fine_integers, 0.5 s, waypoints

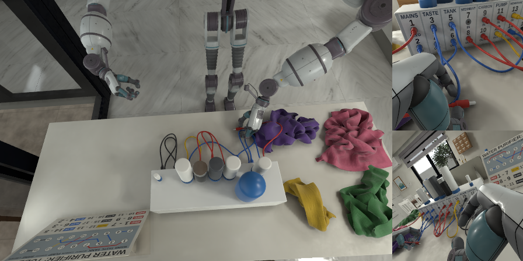R 473 -483 183, 9 90 -43, 98 -1 17, 12, tips 24 35 133, 26 81 136, 9 54 93. L 637 -3 6, 3 -46 -89, -100 1 -3, 11, tips 24 -36 133, 26 -80 135, 9 -54 93. Base. Camera 1081 -206 970, -43 -2 -90, 5 100 -5
47287,-48323,18254,-14929,-16457,-11263,1192,2412,3531,13301,2606,8087,13559,880,5440,9257,63679,-298,629,19500,-19786,5122,1058,2441,-3591,13299,2594,-7963,13542,911,-5415,9322,0,0,0

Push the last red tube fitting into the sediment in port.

47284,-48319,18284,-14927,-16460,-11266,1241,2359,3502,13335,2591,8164,13534,881,5441,9267,63370,-811,2054,18707,-20563,5146,395,2447,-4043,13145,2635,-7417,13372,879,-5421,8966,3,-11,-1
